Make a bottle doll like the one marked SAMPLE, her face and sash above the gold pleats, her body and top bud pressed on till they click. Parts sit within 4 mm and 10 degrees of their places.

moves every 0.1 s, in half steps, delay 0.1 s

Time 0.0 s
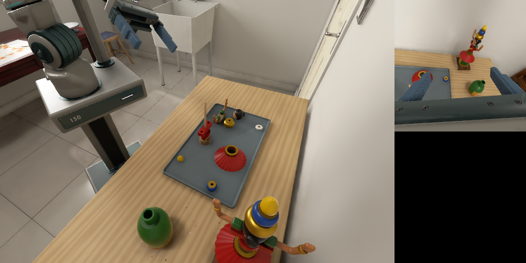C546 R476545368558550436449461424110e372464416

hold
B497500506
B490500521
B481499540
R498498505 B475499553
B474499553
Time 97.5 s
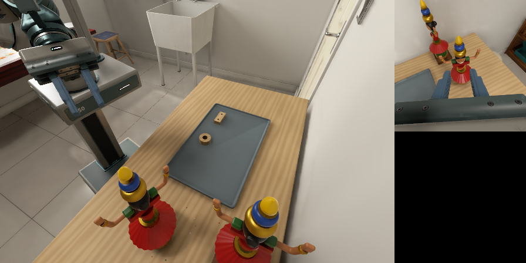C546 R448556326547562437421497439035e333510353

hold
hold
hold
hold
hold
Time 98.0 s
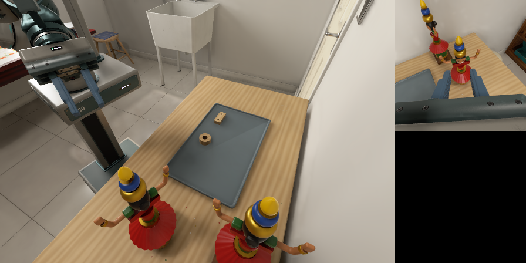C546 R448556326547562437421497439035e333510353

done
